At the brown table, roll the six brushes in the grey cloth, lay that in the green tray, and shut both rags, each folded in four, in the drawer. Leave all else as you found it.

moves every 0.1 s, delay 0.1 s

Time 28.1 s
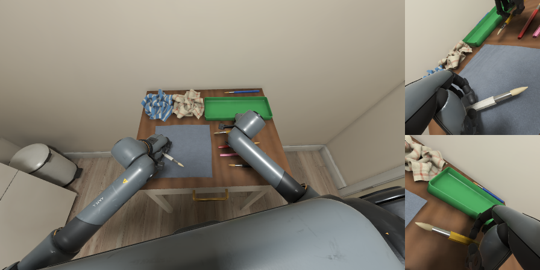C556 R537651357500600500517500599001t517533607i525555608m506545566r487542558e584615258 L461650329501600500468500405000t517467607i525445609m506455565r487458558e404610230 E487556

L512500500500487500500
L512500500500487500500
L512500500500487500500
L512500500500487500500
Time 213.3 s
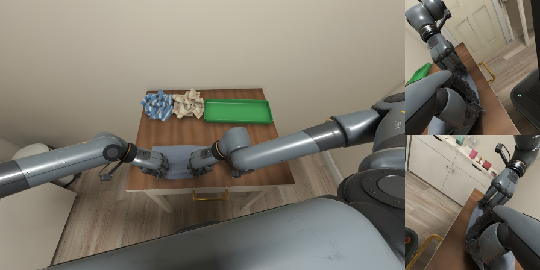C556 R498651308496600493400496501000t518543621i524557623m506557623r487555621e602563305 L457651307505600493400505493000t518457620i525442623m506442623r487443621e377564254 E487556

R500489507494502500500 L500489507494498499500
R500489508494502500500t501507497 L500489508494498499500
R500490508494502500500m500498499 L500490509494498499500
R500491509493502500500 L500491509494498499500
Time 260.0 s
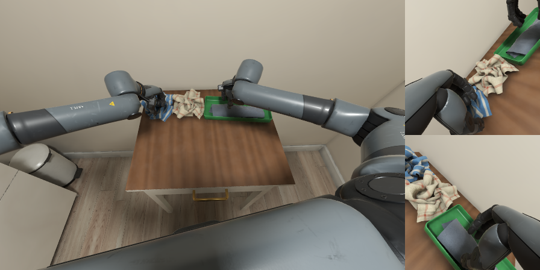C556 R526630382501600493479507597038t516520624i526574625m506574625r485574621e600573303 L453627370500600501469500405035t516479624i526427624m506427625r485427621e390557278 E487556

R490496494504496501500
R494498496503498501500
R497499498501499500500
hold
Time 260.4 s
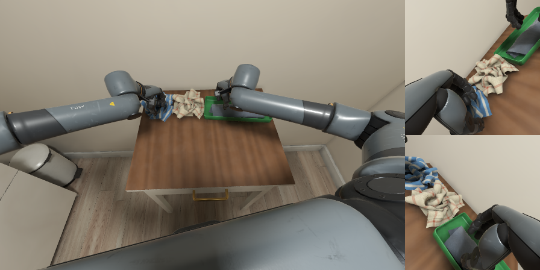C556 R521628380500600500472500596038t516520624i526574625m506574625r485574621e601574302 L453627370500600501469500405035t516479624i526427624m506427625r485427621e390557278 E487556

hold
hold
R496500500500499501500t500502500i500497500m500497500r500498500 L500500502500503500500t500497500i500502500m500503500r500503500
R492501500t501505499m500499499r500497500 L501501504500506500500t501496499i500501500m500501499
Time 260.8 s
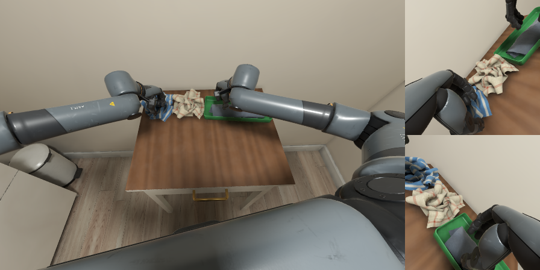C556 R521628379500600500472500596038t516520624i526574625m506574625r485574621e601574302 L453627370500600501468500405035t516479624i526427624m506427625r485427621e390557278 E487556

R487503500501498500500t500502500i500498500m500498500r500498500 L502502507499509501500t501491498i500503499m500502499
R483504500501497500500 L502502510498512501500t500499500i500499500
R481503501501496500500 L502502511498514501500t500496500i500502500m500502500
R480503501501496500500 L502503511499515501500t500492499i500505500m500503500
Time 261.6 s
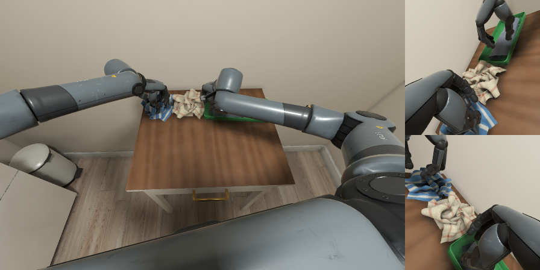C556 R505631380499600502462497593033t517522624i526571625m506572625r485572621e592580306 L455629379497600497434496425021t517470623i525432624m506432624r485430621e397554287 E487556

R483510503501497500500 L504507511498515502500m500499500
R484511504501497500500 L504509512498516502500
R485513505 L505511512499516502500
R487514505500498500500 L506512511499515502500
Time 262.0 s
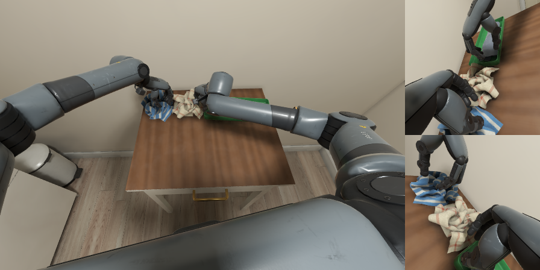C556 R498636381498600503458496591033t517522624i526571625m506572625r485572621e586583309 L457632384494600496419493442029t517476624i526430625m506430625r485430621e407558293 E487556

R489512504500498500500 L506511509499513502500
R492510504501498501500e492501504 L504508507499510501500
R494507502e495500503 L503505505500507501500
R497504502e496501502 L502504503500504501500
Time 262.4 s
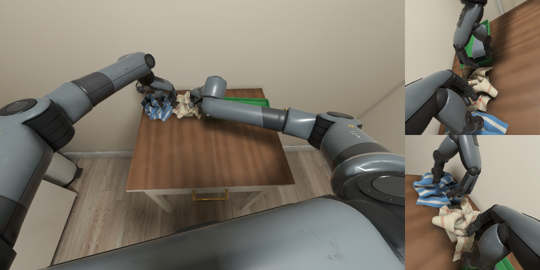C556 R493641383498600503456496590033t517522624i526571625m506572625r485572621e581585310 L459636387492600495410490456030t517477624i526430625m506430625r485430621e421563298 E487556

Re498502500 L500502501500502501500
R499500500 L499500500
hold
hold
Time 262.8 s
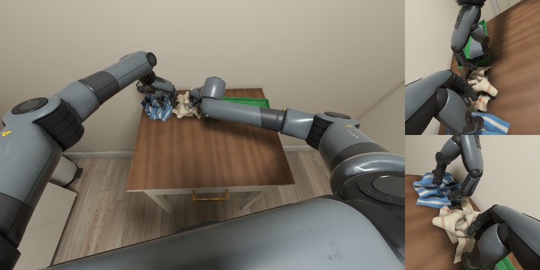C556 R492642384497600504455495589033t517522624i526571625m506572625r485572621e580585311 L459637388490599496409489460030t517477624i526430625m506430625r485430621e425563299 E487556

R500502499
R500505500
R500508500
R500510500
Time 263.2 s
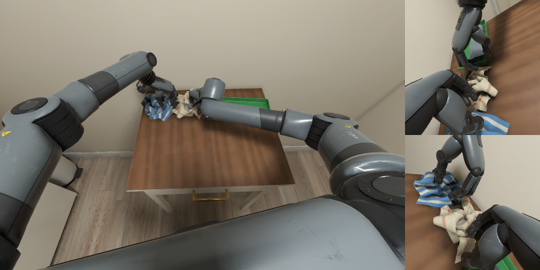C556 R492643384497600504455495589033t517522624i526571625m506572625r485572621e580586310 L459637388490599496409489460030t517477624i526430625m506430625r485430621e425563299 E487556

R500512499
R500513499500499499500
R500514500
R500513500500500500500
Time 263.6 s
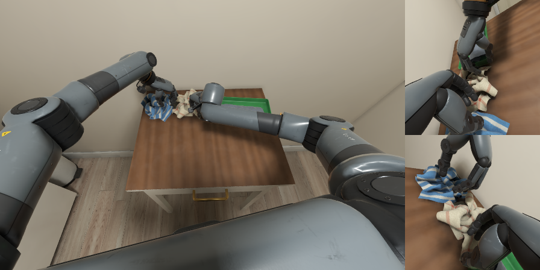C556 R492648384498600504455496589033t517522624i526571625m506572625r485572621e579588310 L459637388490599496409489460030t517477624i526430625m506430625r485430621e425563299 E487556

R500511500
R500508500
R500505500
R500503500
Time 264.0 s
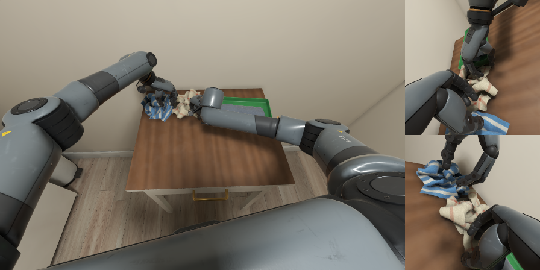C556 R492653384498600504455496589033t517522624i526571625m506572625r485572621e577590309 L459637388490599496409489460030t517477624i526430625m506430625r485430621e425563299 E487556

hold
hold
R500500500
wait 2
R500501500
R500503500
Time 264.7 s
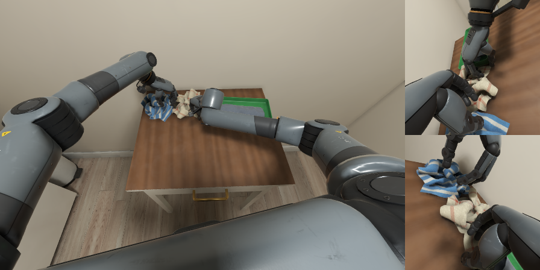C556 R492653384498600504455496589033t517522624i526571625m506572625r485572621e577590309 L459637388490599496409489460030t517477624i526430625m506430625r485430621e425563299 E487556

R500504500
R500504500
R500503500
R500503500
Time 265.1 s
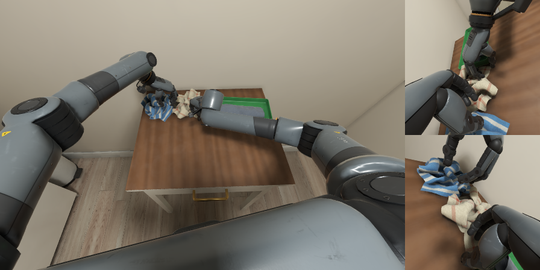C556 R492655384498600504455496589033t516522624i526571625m506572625r485572621e577590309 L459637388490599496409489460030t517477624i526430625m506430625r485430621e425563299 E487556

R500504500
hold
Rt501501500
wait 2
Rt501502500i500498500r500495500
R500504501t501507499i500496499m500498500r501493500
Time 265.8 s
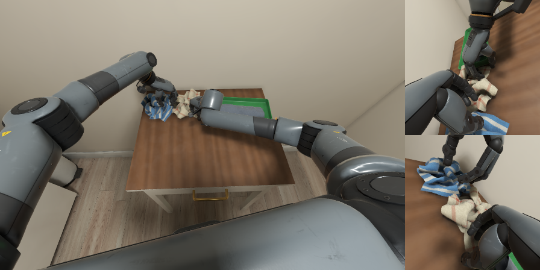C556 R492655384498600504455496589033t516522624i526571625m506572625r485572621e576591309 L459637388490599496409489460030t517477624i526430625m506430625r485430621e425563300 E487556

R499504502t501512498i499493499m500497499
R499504503t502517496i499492498m500495499
R499504503t501514497i499493499m500495499r500498500
R498503503t501509498i500495499r500498500
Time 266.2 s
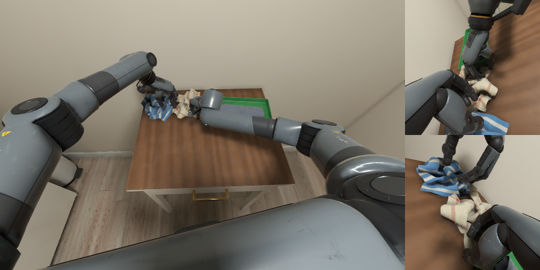C556 R492655385498600504455496589018t517532622i525564624m506568624r486565621e576591309 L459637388490599496409489460030t517477624i526430625m506430625r485430621e425563300 E487556

R499502502t500505499i500496500m500497500r500497500
R499503502t500504499i500496499m500497499r500496500
R499503502t500503499m500497499
R499503503t500503500i500497500m500497500r500497500
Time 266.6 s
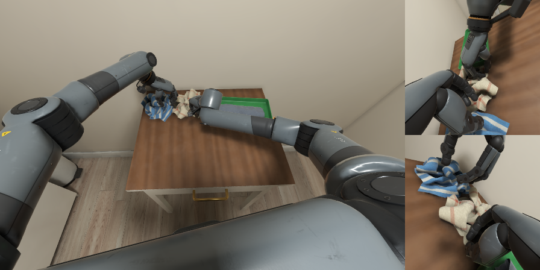C556 R491656386498600504455495589003t518541620i525558623m506564623r486562621e574591310 L459637388490599496409489460030t517477624i526430625m506430625r485430621e425563300 E487556

R499503503t500502500
R500504501t500502499i500499500m500498500r500498500
Rt500504499i500498500m500497500r500497500
hold
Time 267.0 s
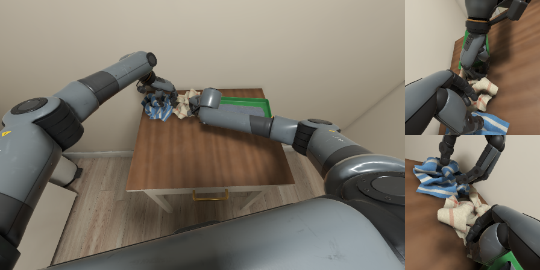C556 R491656387498600504455495589000t518542620i524555622m506561623r486559621e573591310 L459637388490599496409489460030t517477624i526430625m506430625r485430621e425563300 E487556

hold
Rt501505499i500498500m500498500r500498500
hold
Ri500497500m500498500
Rt501506498i500496499r500498500
R501504500m500498500
R501502499
R502499499
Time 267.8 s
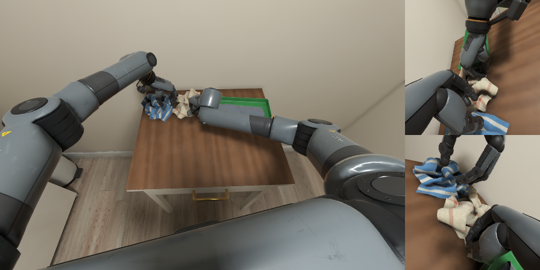C556 R491655387498600504455495589000t517544621i524554623m506556623r487554621e573591310 L459637388490599496409489460030t517477624i526430625m506430625r485430621e425563300 E487556

R502496499t501506498i500496499r500499500
R502492498
R502490497i500495498m500499499
R503490496500499499500i500494498r500499500
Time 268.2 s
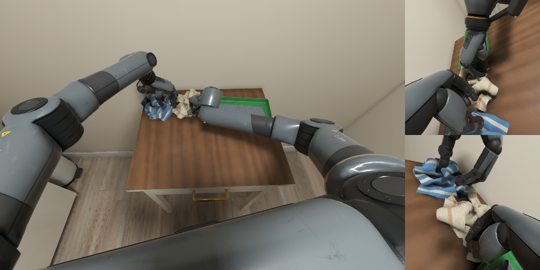C556 R491654386498600504455496589000t517545620i524555623m506555623r487553621e575590310 L459637388490599496409489460030t517477624i526430625m506430625r485430621e425563299 E487556

R503491495500498499500
R503493496500498500500t500496503i500499501m500499502r500495500
Rr500497500
Rt500498502i500497501m500497501r500501500
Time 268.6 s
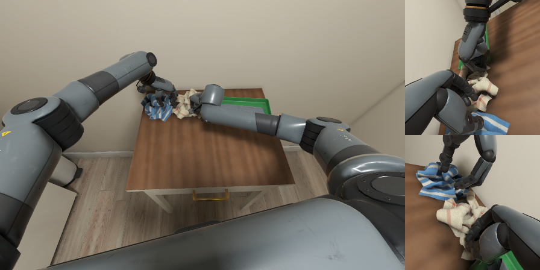C556 R493650385499600504453496588000t517544621i524554624m506555623r487551621e578588309 L459637388490599496409489460030t517477624i526430625m506430625r485430621e425563299 E487556

Rt501499500i500499500m500501500r500502500
Rt501497500i500503500m500504500r500505500
R500499501500501500500t500489501i501513501m500511501r499509500
R500498503t500482501i502517500m500514500r498519501
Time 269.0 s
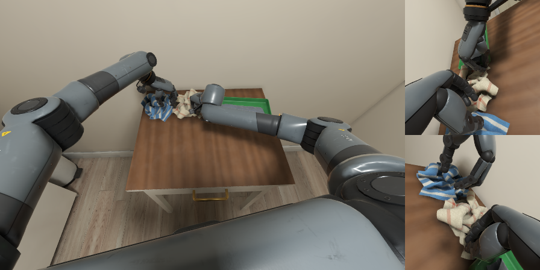C556 R493650385499600504453496588000t517540623i524554625m506555624r487552621e578588309 L459637388490599496409489460030t517477624i526430625m506430625r485430621e425563299 E487556

R500497504500502500500t500484500i501515500m500514500r499514500
R500496504500502500500i501508499r499510500
R500496504500502500500m500505500r499506500
R500496505500503500500t500498500
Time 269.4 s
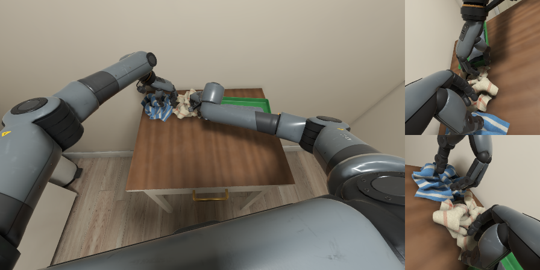C556 R493649386499600504455496589033t517522624i526572625m506571625r485569621e577588310 L459637388490599496409489460030t517477624i526430625m506430625r485430621e425563299 E487556

R500496505500503501500r500502500
R500497504500502501500
R500497503500502500500
R500498502
